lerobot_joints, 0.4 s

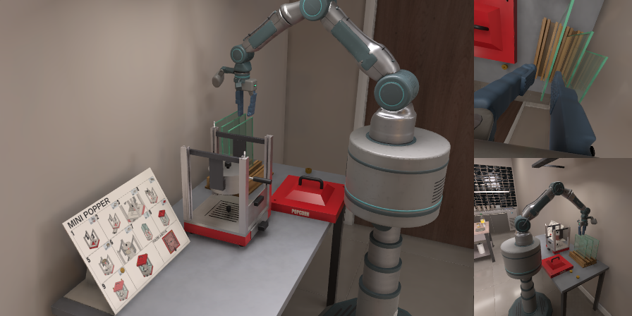R joints -7 44 85 0 51 86, 656 74 327, 0 0 -100, 98 19 0, 30. Torso joints 310. Base. Camera -589 1619 959, 59 -71 -39, -77 -64 0
{"j1.pos": -6.7, "j2.pos": 43.7, "j3.pos": 85.2, "j4.pos": 0.2, "j5.pos": 50.7, "j6.pos": 85.7, "grip.pos": 34, "t1.pos": 310.0, "forward.pos": 0.0, "left.pos": 0.0, "turn_left.pos": 0.0}

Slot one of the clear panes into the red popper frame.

{"j1.pos": -6.5, "j2.pos": 47.1, "j3.pos": 85.4, "j4.pos": 0.2, "j5.pos": 47.1, "j6.pos": 86.0, "grip.pos": 34, "t1.pos": 309.9, "forward.pos": 0.1, "left.pos": -0.1, "turn_left.pos": 0.0}
